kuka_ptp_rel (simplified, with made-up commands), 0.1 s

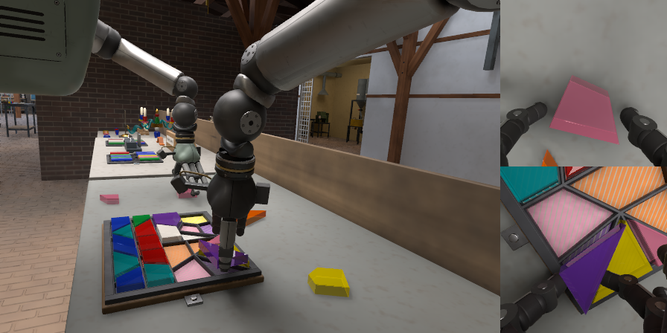R joints 79 45 -108 136 -66 -26 116, 317 -130 50, 4 17 -98, 52 84 17, 29, tips 0 -25 144, 23 77 146, 0 22 146, -23 78 145. L joints 88 65 -115 107 -62 -7 48, 442 367 25, 1 -5 -100, -16 99 -5, 72, tips 0 46 145, 23 -103 129, 0 -44 146, -23 -98 133. Torso joints 848. Base. Camera 69 -568 298, 54 82 -19, 84 -54 5

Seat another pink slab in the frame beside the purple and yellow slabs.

R: PTP_REL {A1 -0.36, A2 -0.09, A3 -0.10, A4 -0.39, A5 0.26, A6 -0.20, A7 -0.36}
R: GRIP(14.8)
R: SET_thumb({thumb_x 0.0, thumb_y -3.6, thumb_z 1.0})
R: SET_middle({middle_x 0.0, middle_y 4.5, middle_z 2.1})
L: PTP_REL {A1 -0.14, A2 -0.04, A3 -0.04, A4 -0.13, A5 0.16, A6 -0.04, A7 -0.10}
L: GRIP(56.7)
L: SET_thumb({thumb_x 0.0, thumb_y -3.2, thumb_z 0.0})
L: SET_middle({middle_x 0.0, middle_y 3.9, middle_z 0.0})
